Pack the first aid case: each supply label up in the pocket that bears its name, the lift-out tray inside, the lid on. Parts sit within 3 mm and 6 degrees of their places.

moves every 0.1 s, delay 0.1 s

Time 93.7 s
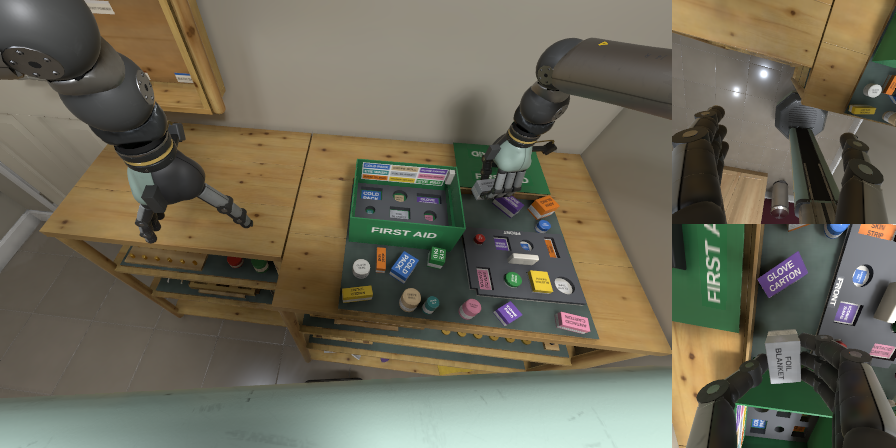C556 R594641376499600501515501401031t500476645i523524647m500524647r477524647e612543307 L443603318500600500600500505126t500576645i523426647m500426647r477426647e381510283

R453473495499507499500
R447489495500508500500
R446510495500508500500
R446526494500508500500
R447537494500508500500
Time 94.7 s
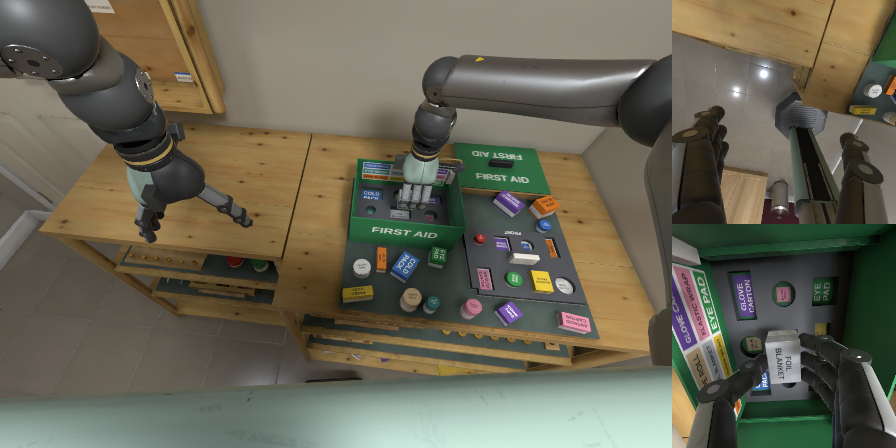C557 R546650371500600500490500401031t500476645i523524647m500524647r477524647e590550320 L443602318500600500600500505126t500576645i523426647m500426647r477426647e382510283

R499506499
hold
hold
hold
hold
hold
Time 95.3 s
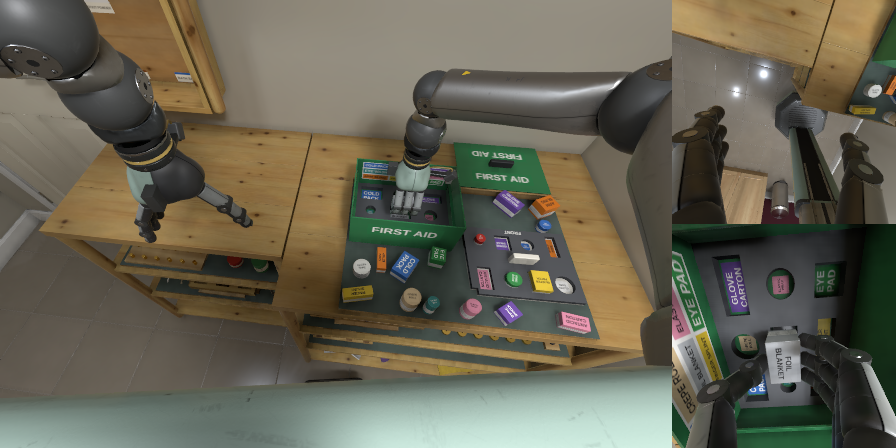C556 R543656371500600501489501401031t500476645i523524647m500524647r477524647e588552321 L443602318500600500600500505126t500576645i523426647m500426647r477426647e382510283

R501498498
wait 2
R501499499
hold
R501499499500501500500
R500500499499501500500
R499502498498501500500
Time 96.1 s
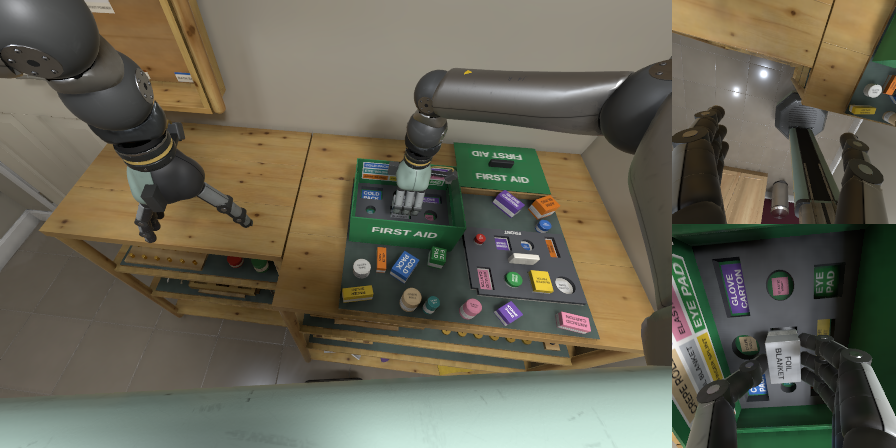C556 R543656371500600501488501401031t500476645i523524647m500524647r477524647e589552321 L443602318500600500600500505126t500576645i523426647m500426647r477426647e381510283

R499504498498500500500
R500504499
R500504499
R500505498
R500505498e495502502
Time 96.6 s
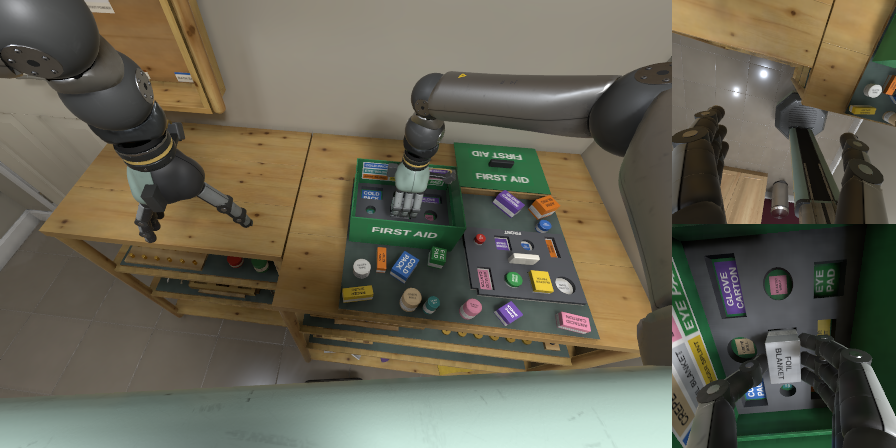C556 R543658371500600498488498401031t500476645i523524647m500524647r477524647e587554321 L443602318500600500600500505126t500576645i523426647m500426647r477426647e382510283

R501505499e495502502
R501504500e496503501
R500505499e496505501
R500505499t500518494e496505501
Re496501501
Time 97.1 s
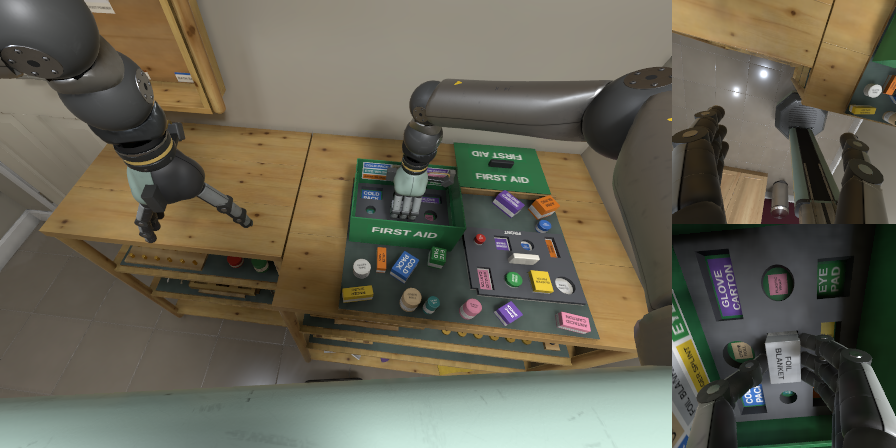C556 R543662371500600498488498401031t500476645i523524647m500524647r477524647e586555322 L443603318500600500600500505126t500576645i523426647m500426647r477426647e382510283

R501500498
hold
hold
R500500499t500516495m500490497r500490497
Rt500508498i500495499m500496499r500495499
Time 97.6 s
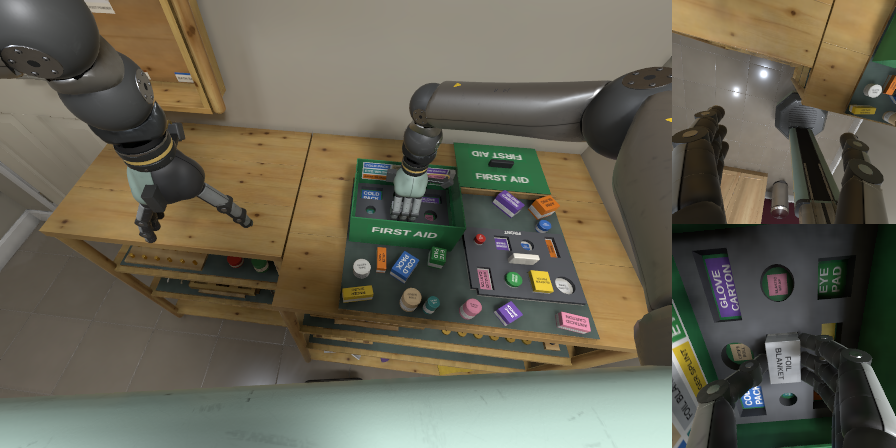C556 R543662371500600498488498401031t500476645i523524647m500524647r477524647e586555322 L443603318500600500600500505126t500576645i523426647m500426647r477426647e382510283

Rt500499500i500501500m500501500r500500501
Rr500501500
R500499499i500501500m500501500r500501500
Rt500500499i500501500m500501500
R500498499t500499500i500502500m500502500r500502500
R500497499t500494500i500505500m500505500r500506500
R500492499t500491500i500507500m500507500r500507500
R501485498t500493500
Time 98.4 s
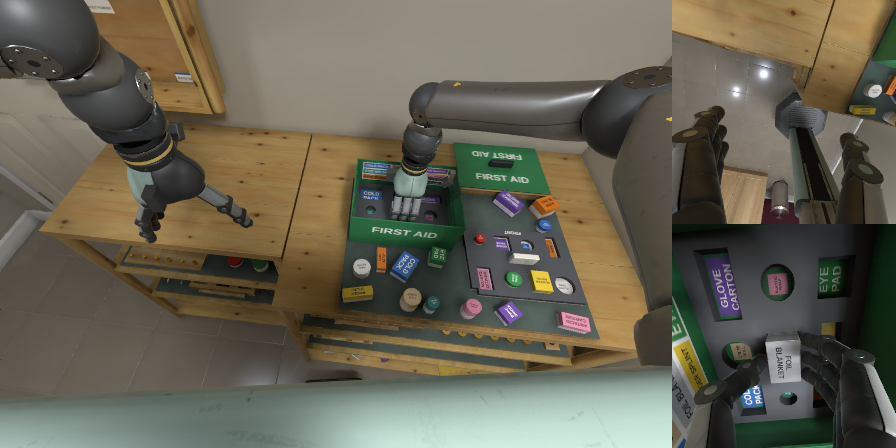C557 R543662371500600498488498401038t500472645i523528647m500527647r477527647e586555322 L443603318500600500600500505126t500576645i523426647m500426647r477426647e381510283

R501473497500499500500t500496500i500503500m500503500
R501461494500497500500
R501452484501490500500
R502451471502482500500e523463487
R504459457502474501500e527462482
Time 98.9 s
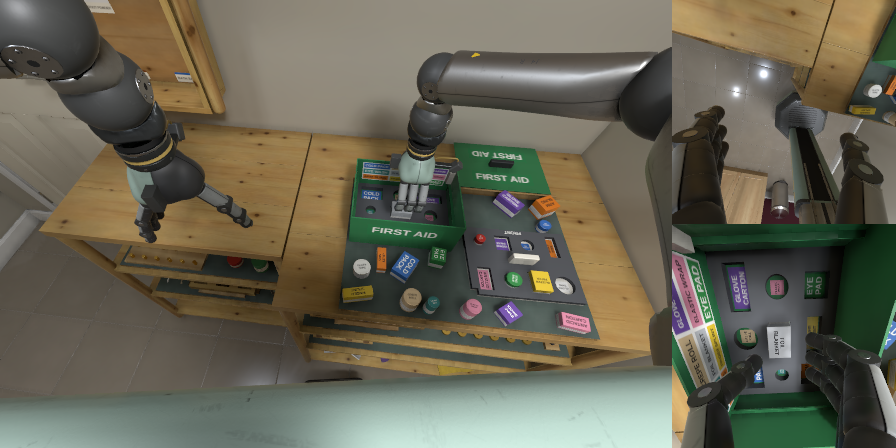C557 R543645368500600499495499400049t500466645i523533647m500532647r477532647e592545319 L443603318500600500600500505126t500576645i523426647m500426647r477426647e382510282

R506472447502468501500e532473478
R506493442502464501500e532490479
R505511443502463502500e528504482
R505527447501466502500e525519486
R504537454501471502500e520526490
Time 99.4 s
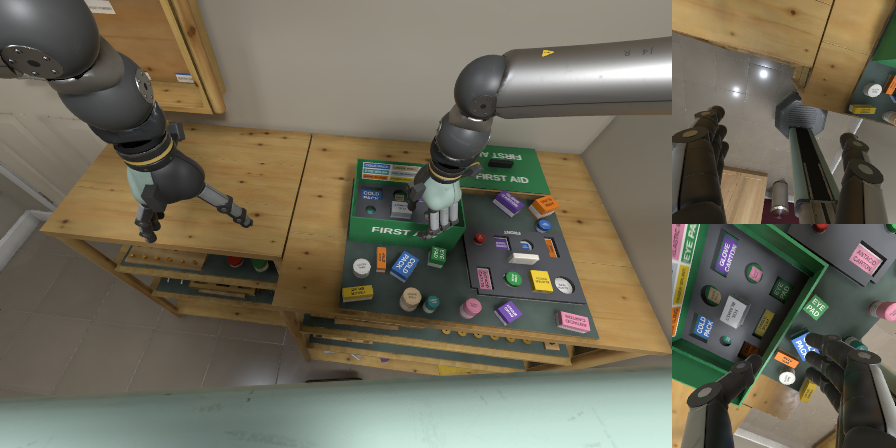C556 R546636341497600504553505415049t500466645i523533647m500532647r477532647e609534309 L443602319500600500600500505126t500576645i523426647m500426647r477426647e381510283

R502540465501479502500e512524495
R501536479500487502500
R501526489500494501500
R500516496
R500507499
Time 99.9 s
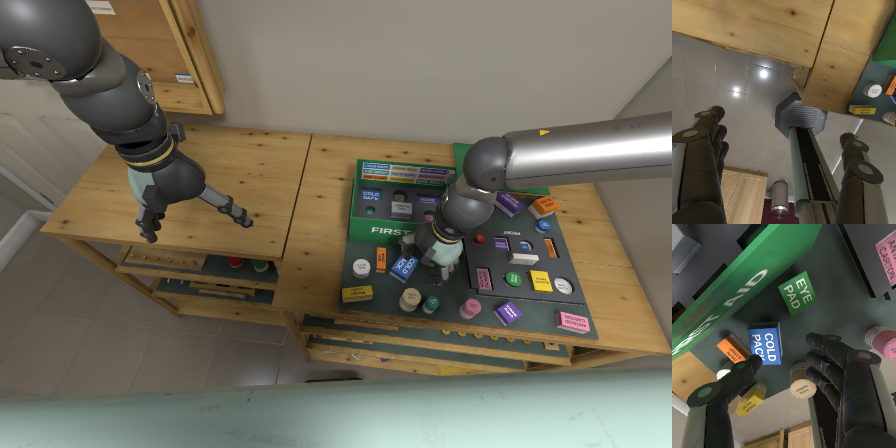C556 R547655325493600504578508438049t500466645i523533647m500532647r477533647e614547306 L443603319500600500600500505126t500576645i523426647m500426647r477426647e381510283

R500502499500500500500
R500499499
hold
Rt500490501i500492500m500490500r500490500
Rt500478500i500488500m500487500r500486499
Rt500479500i500486499m500487499r500486499
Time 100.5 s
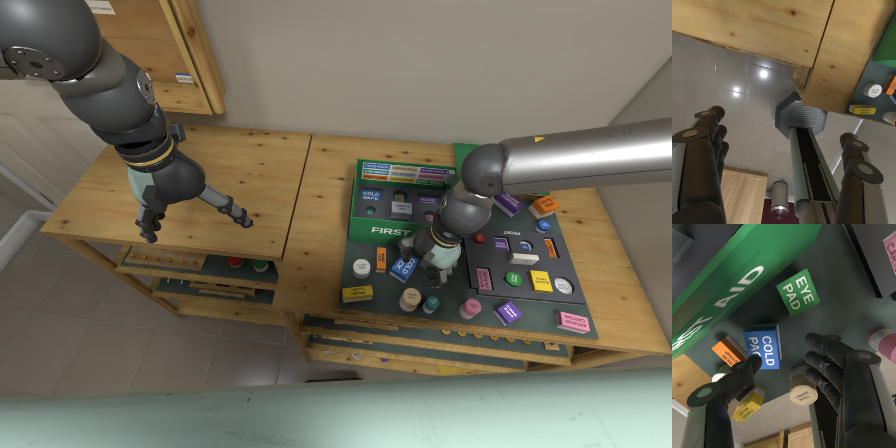C556 R547657325493600504578508438049t500464645i523531647m500531647r477531647e614548306 L443603319500600500600500505126t500576645i523426647m500426647r477426647e381510283

Rt500482499i500486498m500486498r500486498
Ri500486498m500486498r500487498
Ri500487498m500487498r500487498
Rt500497500i500488497m500489497r500489497
Rm500493498r500493498
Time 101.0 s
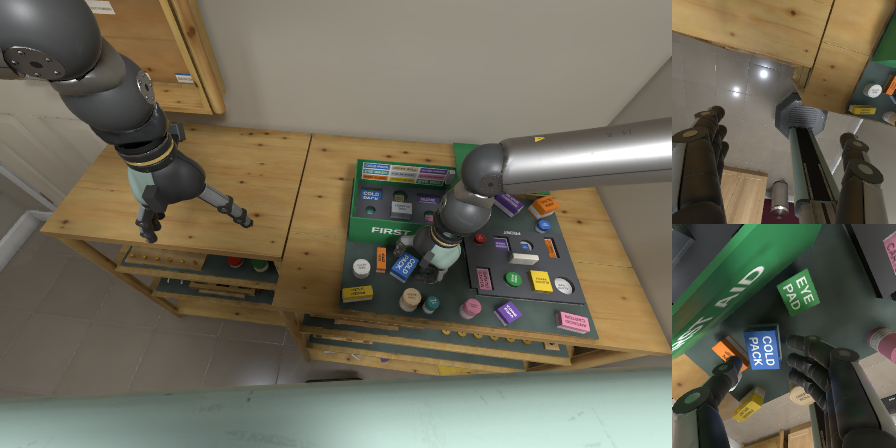C556 R547657325493600504578508438051t500441645i523510645m500509645r477509645e614548306 L443603319500600500600500505126t500576645i523426647m500426647r477426647e381510283

hold
hold
R500503499t500498500
R500507499501499499500
R499512499t500498500
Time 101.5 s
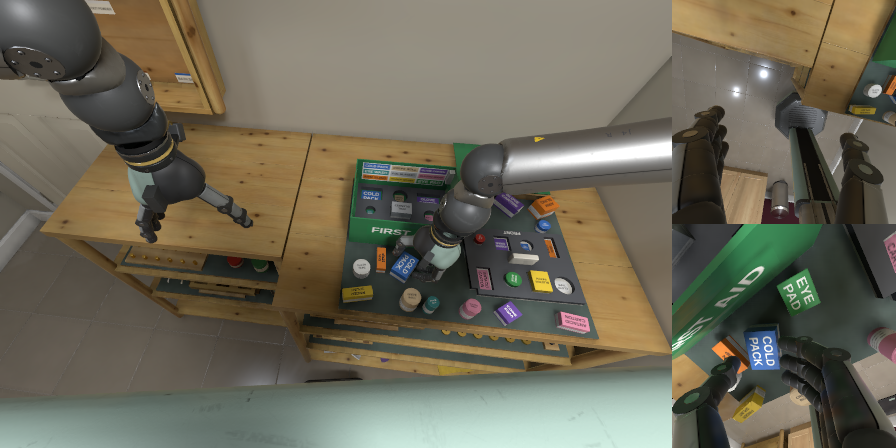C556 R547658325493600504578508438046t500439645i523503643m500503643r477502643e614548306 L443603319500600500600500505126t500576645i523426647m500426647r477426647e381510283

R499516499t500498500
R500513499t500498500
R500507499
R499504499
R499502500
